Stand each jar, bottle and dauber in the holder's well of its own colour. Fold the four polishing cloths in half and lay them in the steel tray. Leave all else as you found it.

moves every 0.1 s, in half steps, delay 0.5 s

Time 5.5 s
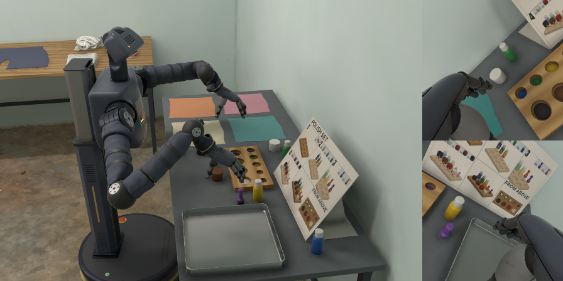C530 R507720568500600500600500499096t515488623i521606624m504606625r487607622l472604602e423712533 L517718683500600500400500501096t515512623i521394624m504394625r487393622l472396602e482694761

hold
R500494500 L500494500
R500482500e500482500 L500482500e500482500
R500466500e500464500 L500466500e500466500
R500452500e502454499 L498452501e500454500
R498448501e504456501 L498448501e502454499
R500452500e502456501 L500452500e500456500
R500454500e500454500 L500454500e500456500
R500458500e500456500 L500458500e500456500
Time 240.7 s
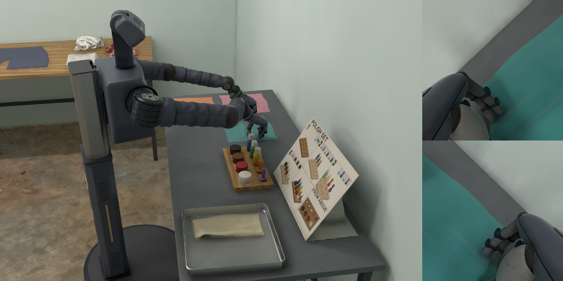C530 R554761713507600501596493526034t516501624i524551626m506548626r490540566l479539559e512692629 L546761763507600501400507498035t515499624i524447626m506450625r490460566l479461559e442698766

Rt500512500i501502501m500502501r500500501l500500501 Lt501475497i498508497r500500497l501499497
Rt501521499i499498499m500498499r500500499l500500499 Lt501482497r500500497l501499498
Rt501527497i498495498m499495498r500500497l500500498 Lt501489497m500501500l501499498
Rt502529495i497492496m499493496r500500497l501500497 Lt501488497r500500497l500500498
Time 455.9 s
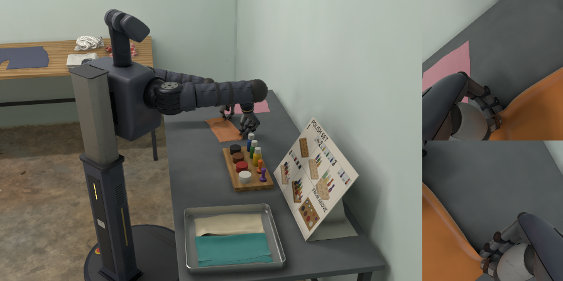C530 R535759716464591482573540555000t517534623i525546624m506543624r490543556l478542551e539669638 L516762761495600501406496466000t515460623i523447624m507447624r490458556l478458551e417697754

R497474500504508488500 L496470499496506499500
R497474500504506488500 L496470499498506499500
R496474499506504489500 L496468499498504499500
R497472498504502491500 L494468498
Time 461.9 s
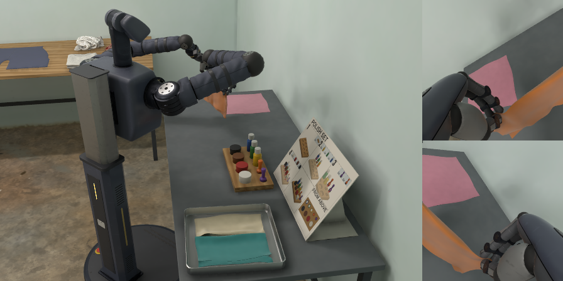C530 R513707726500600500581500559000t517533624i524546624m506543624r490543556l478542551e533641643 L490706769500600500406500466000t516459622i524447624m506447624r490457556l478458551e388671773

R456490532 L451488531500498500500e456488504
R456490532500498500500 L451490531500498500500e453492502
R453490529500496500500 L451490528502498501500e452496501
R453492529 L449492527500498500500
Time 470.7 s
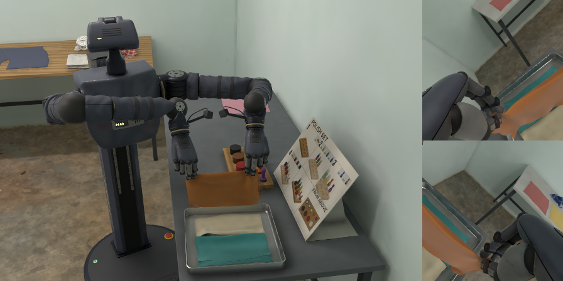C530 R478699538500600500527500404000t517534623i524546624m506544624r490543556l478542551e396636535 L527699545500600501501499600000t515459622i524447624m507447624r490457556l478458551e544670644

R513538488 L515538487
R513538488e513534495 L513540487500502500500
R511540488e510546490 L511542486
R509542488e507556487 L509542488
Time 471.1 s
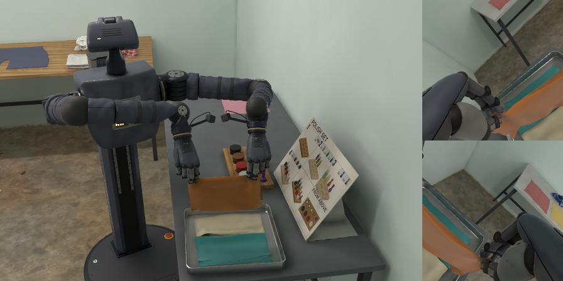C530 R481704537500600500525500403000t517534623i524546624m506544624r490543556l478542551e399639535 L529703542500600501503499600000t515459622i524447624m507447624r490457556l478458551e543672642

R506542489e505556489 L506542489
R506542491e506546493 L506540491
R506542491e505544495 L506542491
R504542491e503548495 L504542491
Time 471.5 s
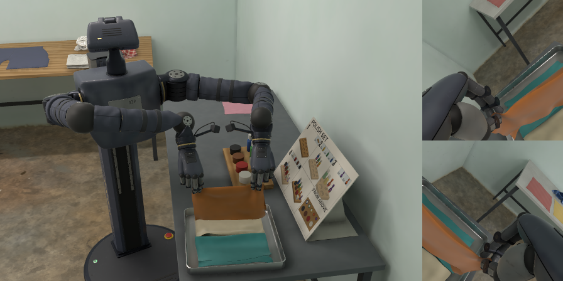C530 R484712534500600500523500403000t517534623i524546624m506544624r490543556l478542551e402647534 L532712539500600500504500600000t515459622i524447624m507447624r490457556l478458551e543675641

R503542488 L503542486
R501540484 L501540484
R502534482 L502534482
R500526482 L502526482502500500500
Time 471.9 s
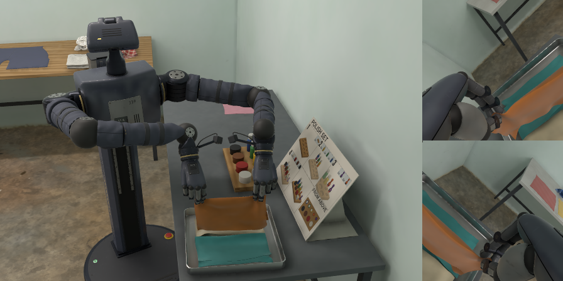C530 R485721532500600500524500403000t517534623i524546624m506544624r490543556l478542551e403658533 L534721536500600500504500600000t515459622i524447624m507447624r490457556l478458551e542679639

R501518484502500498500 L501516484
R501510488 L499508487
R499504494 L499504494
hold
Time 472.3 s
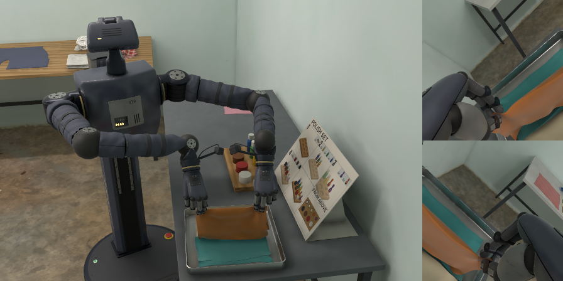C530 R486730529500600500523500403000t517534623i524546624m506544624r490543556l478542551e403665532 L534730533500600500504500600000t515459622i524447624m507447624r490457556l478458551e541682636

hold
hold
hold
hold
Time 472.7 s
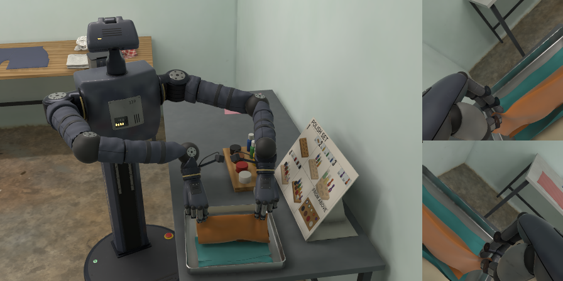C530 R486733526500600502523501403000t517534623i524546624m506544624r490543556l478542551e403667531 L535733530499600501504499600000t515458622i524447624m507447624r490457556l478458551e540683633

hold
hold
hold
hold
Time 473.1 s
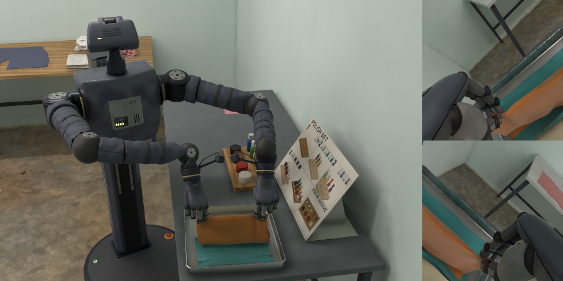C530 R486733526500600501524501403000t517534623i524546624m506544624r490543556l478542551e403667531 L535733530500600501504499600000t515459622i524447624m507447624r490457556l478458551e540683633

hold
hold
hold
hold
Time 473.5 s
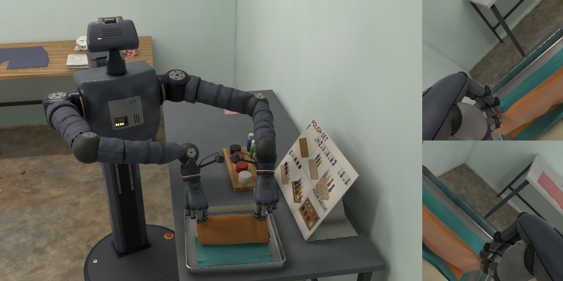C530 R486733526500600501523501403000t517534623i524546624m506544624r490543556l478542551e403667531 L535733530500600501504499600000t515459622i524447624m507447624r490457556l478458551e540683633

hold
hold
hold
hold
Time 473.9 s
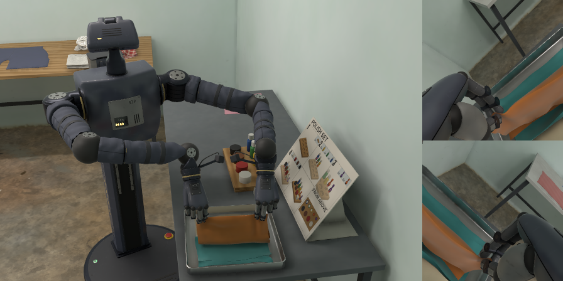C530 R486733526500600501523501403000t517534623i524546624m506544624r490543556l478542551e403667531 L535733530500600501504499600000t515459622i524447624m507447624r490457556l478458551e540683633

hold
hold
hold
hold
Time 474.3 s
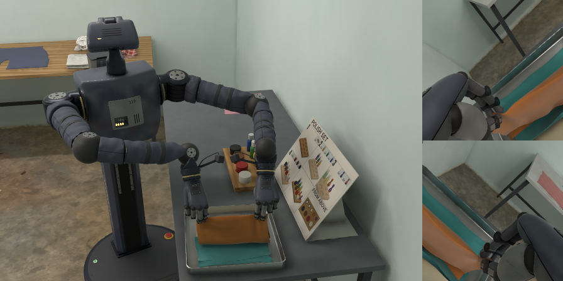C530 R486733526500600501523501403000t517534623i524546624m506544624r490543556l478542551e403667531 L535733530500600501504499600000t515459622i524447624m507447624r490457556l478458551e540683633

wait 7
R500494500 L500494502
R498488502 L500488502502500498500
R497484503502500502500 L497482503
R495480505 L494480507
R494478509 L495478513500498500500
R493478515500498500500 L494478517
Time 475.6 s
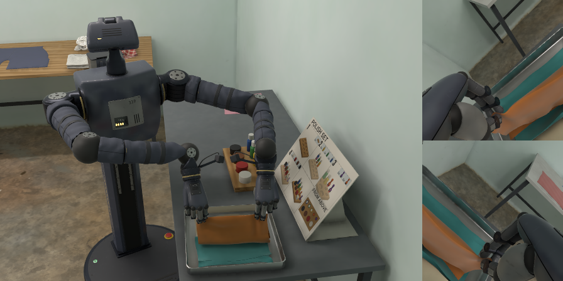C530 R486733526500600501523501403000t517534623i524546624m506544624r490543556l478542551e403667531 L535733530500600501504499600000t515459622i524447624m507447624r490457556l478458551e541683633

R494482519 L493480523500498500500
R493486521500498500500 L492486525500498500500
R493492523500498500500 L492492527500498500500e507488526
R493500523 L491500525
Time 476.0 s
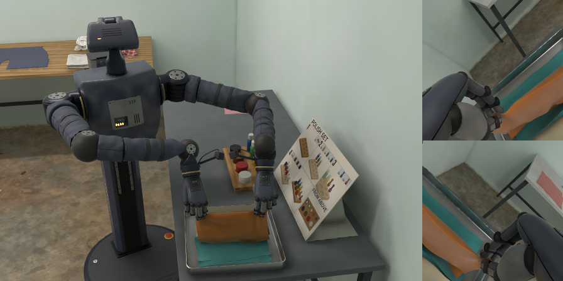C530 R485729527499600502524502403000t517534623i524546624m506544624r490543556l478542551e402664531 L534729532500600502504498600000t515459622i524447624m507447624r490457556l478458551e541682634

R494512517 L494510517
R496522509502500500500 L496522509502500500500
R498526498504500501500e502508500 L500528498504500501500
R500526490504500501500 L500528490504500501500
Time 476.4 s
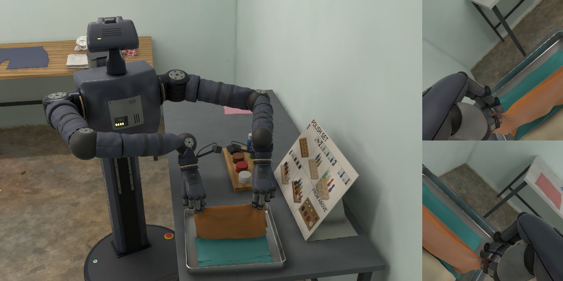C530 R484726531499600502525502403000t517534623i524546624m506544624r490543556l478542551e401663531 L532726537500600502502498600000t515459622i524447624m507447624r490457556l478458551e542680639

R501522486 L501522486504500501500
R499518485502500500500 L501516486
R500512490 L500512490502500500500
R501506494502500500500 L499508494
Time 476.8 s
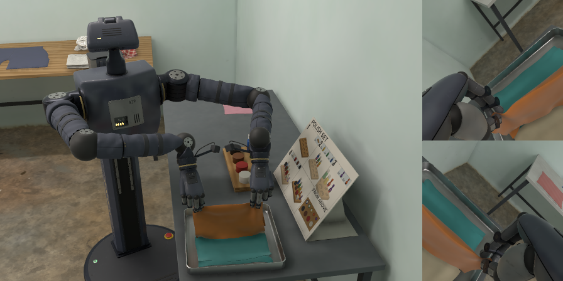C530 R483730533499600503525503403000t517534623i524546624m506544624r490543556l478542551e402664531 L532730539500600503502497600000t515459622i524447624m507447624r490457556l478458551e542680641

R501504496
L500500498
hold
L500498500
